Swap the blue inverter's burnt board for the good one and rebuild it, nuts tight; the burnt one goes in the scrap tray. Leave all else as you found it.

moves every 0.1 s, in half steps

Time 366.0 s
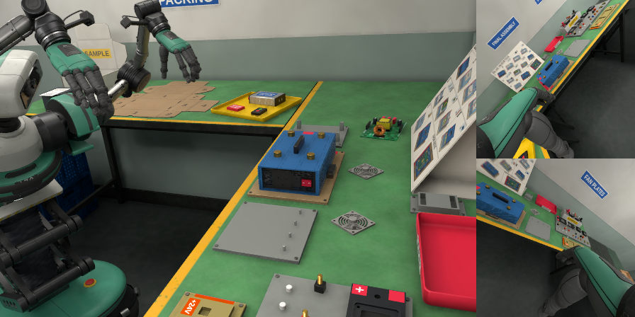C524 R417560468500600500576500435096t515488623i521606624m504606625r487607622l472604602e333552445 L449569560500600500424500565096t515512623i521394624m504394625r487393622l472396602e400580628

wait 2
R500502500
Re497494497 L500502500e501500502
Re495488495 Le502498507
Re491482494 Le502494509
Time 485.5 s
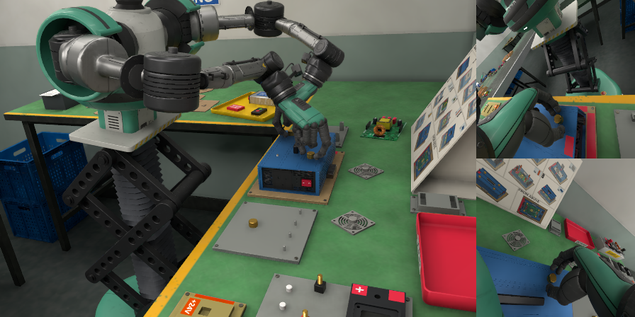C524 R537601475501600500577499436027t515526624i524568625m506568625r490540566l478539560e471540420 L529601514500600500597500526026t515474624i523433625m506432625r490460566l479461559e523536592

hold
R500498500500500500500
Rt500504500i500496500m500495500 Lt500497501i500505500m500505500
L500498500
R498500501500498500500i500496500m500495500 L500498500500498500500t500496500i500505500m500505500
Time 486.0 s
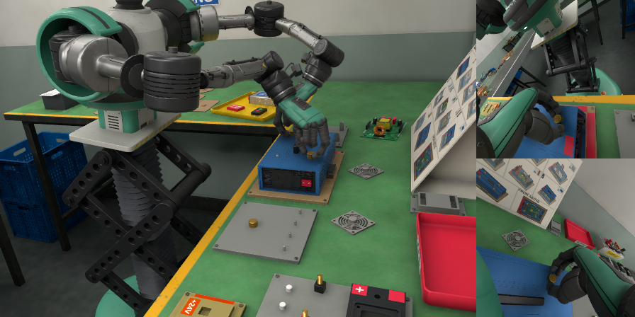C524 R537601476501600500577499436020t515529624i524565625m506563625r490540566l478539560e471540420 L529601514500600500597500526019t515471625i523437625m506437625r490460566l479461559e523536591

R499500502500496500500t500503500i500496500m500495500 L500498500500496500500t500495500i500505500m500505500
R500500500500488500500t500503500i500496500m500495500 L500500500500488500500t500495500i500505500m500505500
R500500500500474500500t500503500i500496500m501500500e486490484 L500500500500474500500t500495500i500501500m500503500
R500500500500450500500t500499500i500495500 L500500500500450500500t501496499i500503499m500502499
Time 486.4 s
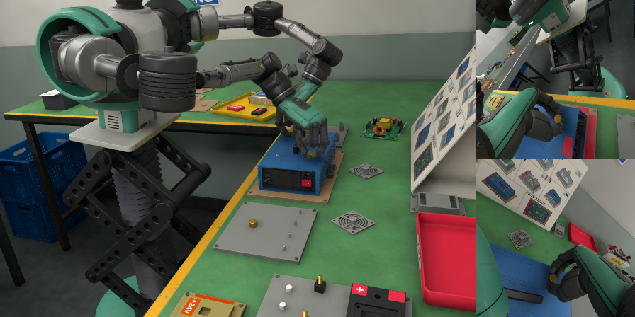C524 R537601476501600500585499447014t516531624i524560625m506561626r490540566l478539560e469539419 L529601513500600500592500538013t515468625i524439626m506439626r490460566l479461559e523536594

R500500500499418502500i500495500 L499500502498418499500t502487495i499508497m500507496r500499498l500500498e475490570
R498500499499394502500t500504499i499499499m500496499 L499500502498394499500t502478491i498512495m499511494r500500497
R498498499502384501500t501515496i498495497m499492497r500500498l501500498e436482447 L499498502499384498500t503475490i497513495m499512494r500500497l501500497
R498498499502388501500t502523492i498490496m499488495r500500497e452470464 L499498502498388499500t503477491r500500497
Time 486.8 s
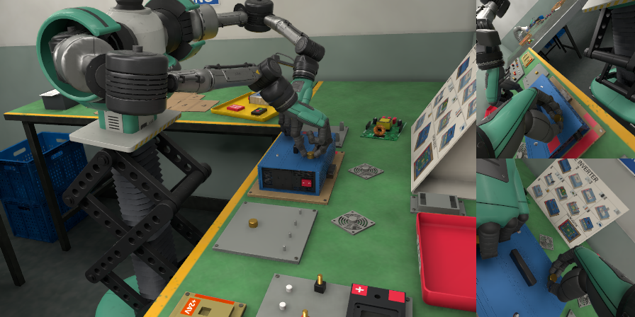C524 R537601476500600499599500515011t516533624i523559625m506560625r490540565l479540559e459537409 L529601514500600501545499590010t515466624i524441625m506441625r490460563l479461557e516534609

R500498500502402501500t502523491i498488495m499488494r500500497l501500497 L499498502498402499500r500500497l501499498
R501498498502414501500i498488495m499487494r500500497 L500498500498414499500r500500497l500500498
R502498499502418501500t501521492r500500497l500500498 L500498500500418500500i498513495r500500497l500500498
R502498499502420501500i498489496r500500497l500500498 L498498499500420500500e487502519
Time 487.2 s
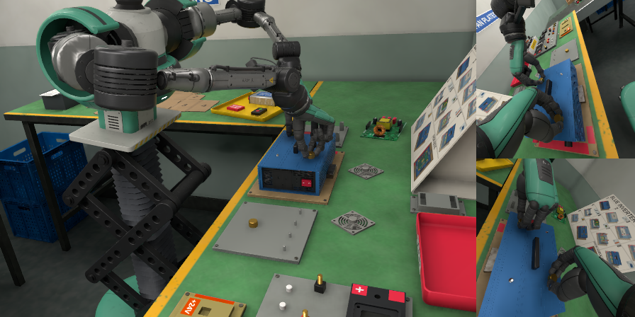C524 R537601476500600499572501569009t517534624i524558624m506559625r490540561l479540556e456534407 L528601514499600501486499599010t515466624i524441625m506441625r490460559l479460554e510531617

R502498499502418501500r500500497l500500498e519524513 L498500499500418500500r500499497l500499498
R502498501502414501500 L498500499501414498500e503524497
R502496501502408501500t499522491i498490496r500501497l500501498 L500498500501408498500
R502498501502402501500e555526548 L500500500499400498500i498512496r500499499l500499499
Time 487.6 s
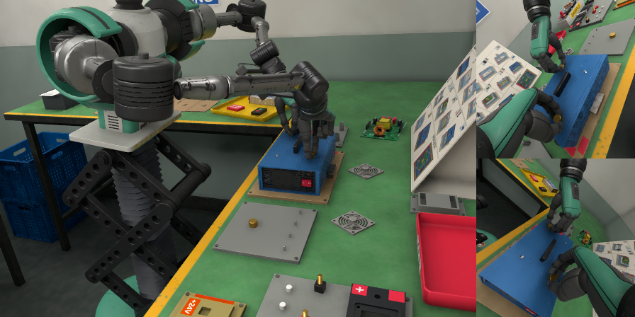C524 R537601475500600499521501598009t517534624i524558625m506559625r490541558l479540553e461540411 L528601514500600500432499573009t514465624i524441625m506440625r490459557l479459552e511535617

R502498501500392500500 L500500500499392498500e546510432
R501498502500386500500t498522491r499501499l500501498 L501500498500386500500
R501498502499382502500 L501500498500382500500m500513494r499499499l500499499
R501498504499382502500e576498610 L501500498502380501500e548526378
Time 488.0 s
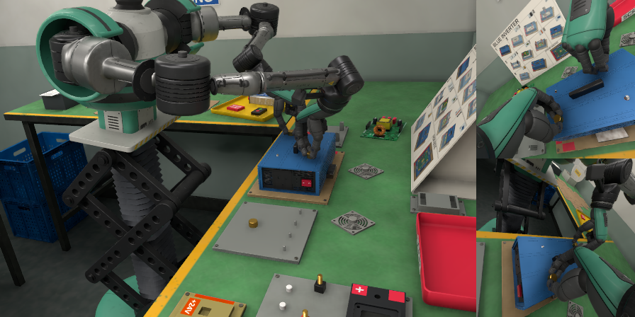C524 R537601475501600500446501584009t517534624i524558624m506559625r490542556l478541551e474543425 L528601513500600499400500504009t513465624i524443625m506440625r490458556l478458551e520538601

R501496504499380502500t497522491r500502499 L501500498502382501500e537506379
R501496504499388502500 L501498498502390501500t506477491i497510496r500499500e526478389
R500496506499408504500 L500498500502410499500e516464411
R498496506498436501500 L500498500502434501500e507466438
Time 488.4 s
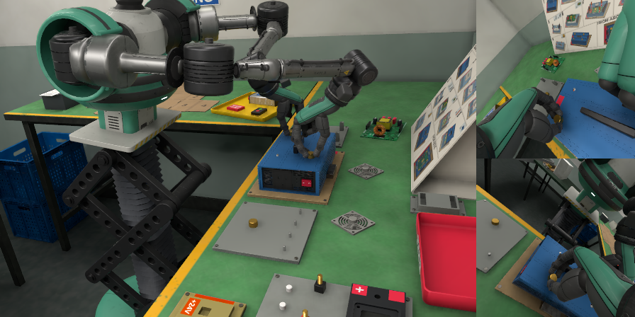C524 R537601475500600500404500529009t517534624i524558624m506559625r490543556l478542551e484541444 L529601513501600499421500439009t512465624i524443625m507440625r490457556l478458551e526536580

R498496506498466501500 L500498500502466501500t508477491
hold
hold
Rt497520492i498492497m500489495 Lt507479492i498510496m499511495e501492498
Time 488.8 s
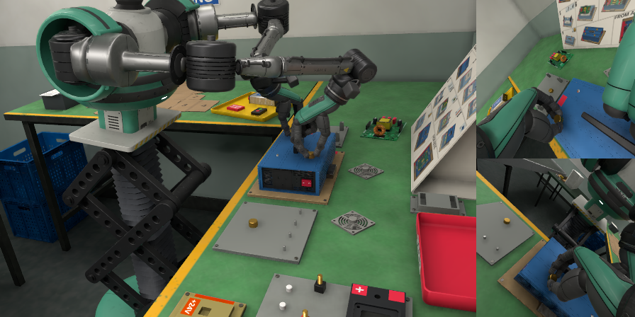C524 R537601475500600500402501520009t517534624i524557624m506559625r490543556l478542551e485540448 L529601513501600500427500432009t514466624i524442625m507440625r490457556l478458551e526534577

R498498506t498509497i499496499m500495498 Lt503490497i499504498m499505498
R498498506500502500500t500499500i500501500m499500500 Lt499500500i500499500m500499500e501486498
R498498506500506500500m500501500 L500498500499504502500t499501500
R499498504500518500500t500499500i500501500m500502500 L500498500499518502500t500501500i500499500m501499500
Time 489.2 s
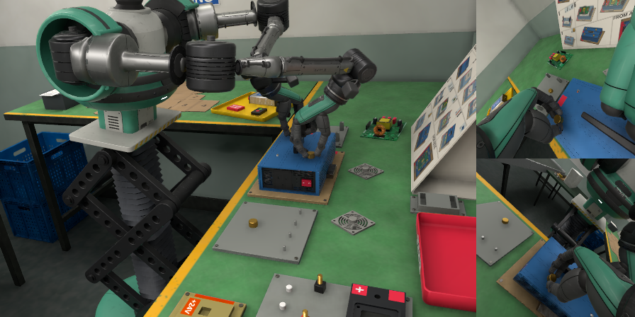C524 R537601475501600500403501523013t517531624i524560625m506560625r490543556l478541551e485540448 L529601513500600500425500434013t512468624i524441625m506438626r490457556l478458551e526531576

R499498504500538500500t500499500i500502500m500502500 L498500501502538501500t501501500i500498500m500498500
R499498502500570500500t500497500i500504500m500504500 L499500502502570501500t501503500i500496500m500497500
R498498499500598500500t499494500i500507500m500506500r500498504l500500503e465506416 L499500502500598500500t501507500i500493500m500494500r500502504l501502503e488470575
R498500499500614500500t498495500r500499503l500499503 L498498501500614500500t501506500r500501503l501503504
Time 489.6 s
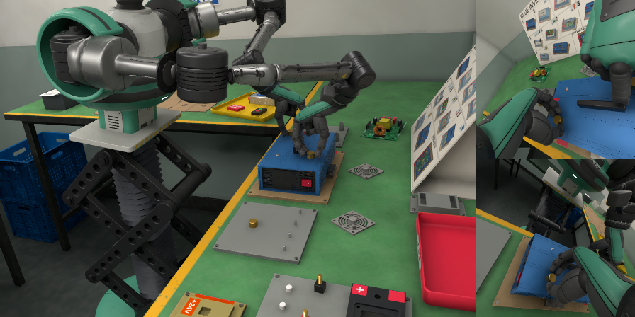C524 R537601476500600499427501569023t517527624i524565625m506566625r490542558l478541553e482542438 L529601513500600500402500480023t514473624i524435625m507434625r490458558l478459553e525528585

R498498499501618498500t498498500r500498506l501498506e434502391 L497498503500618500500t501503500m500498500r500502507l500501503
R498498499502620499500r500499504l500499503 L497498503502618501500l500501502
R499496498502618499500r500500504l500500503e422490406 L499498504500618500500r500500504l500500502e447492610
R498500499502610499500r500500502l500500502 L499500502500612500500r500500502
